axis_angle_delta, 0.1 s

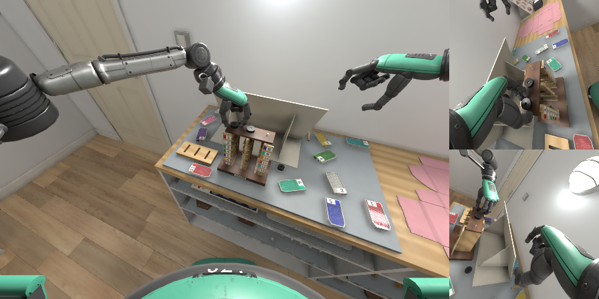R 469 -339 340, 28 22 -93, 72 60 35, 41, tips 15 9 117, 15 86 118, 6 44 75, -10 40 66, -22 39 59. L 506 -31 228, 0 2 -100, -14 99 2, 33, tips 14 -23 124, 24 -71 125, 6 -71 125, -10 -40 66, -21 -40 59. Base. Head 0 45. Camera 101 0 539, 67 0 -74, 0 -100 0

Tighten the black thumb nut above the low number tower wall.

right position: 0.0 0.0 -0.1; gripper: 4.1; thumb: 0.0 -0.1 0.0; index: 0.0 0.0 0.0; middle: 0.0 0.0 0.0; ring: 0.0 0.0 0.0; little: 0.0 0.0 -0.1
left position: -0.1 -0.2 0.0; rotation: -0.05 -0.02 1.00 22.2; gripper: 3.3; thumb: 0.0 0.0 0.0; middle: 0.0 0.0 0.0; ring: 0.0 0.0 0.0; little: 0.0 0.0 0.0
